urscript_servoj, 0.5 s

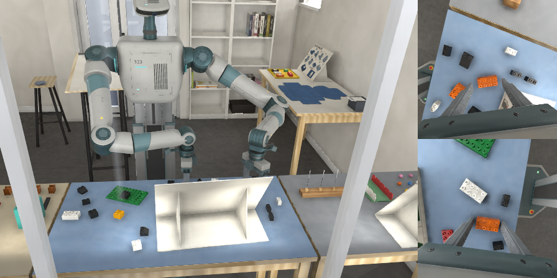R joints 57 -1 -95 98 -123 91 15, 400 142 18, 0 0 -100, -100 9 0, 79. L joints 30 58 -42 106 62 -90 151, 508 425 51, 0 0 -100, 90 44 0, 84. Torso joints 809. Base. Camera 1714 17 934, -88 15 -45, 15 99 3
servoj([0.9979, -0.0223, -1.6498, 1.7050, -2.1504, 1.5864, 0.2686]) # right
rq_move(97) # right
servoj([0.5232, 1.0199, -0.7370, 1.8546, 1.0789, -1.5754, 2.6398]) # left
rq_move(87) # left
set_torso([0.809])
set_base([0.000, 0.000, 0.0000])

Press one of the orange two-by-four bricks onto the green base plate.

servoj([1.0175, -0.0239, -1.6326, 1.7370, -2.1334, 1.6165, 0.2969]) # right
rq_move(150) # right
set_base([0.000, 0.000, 0.0002])
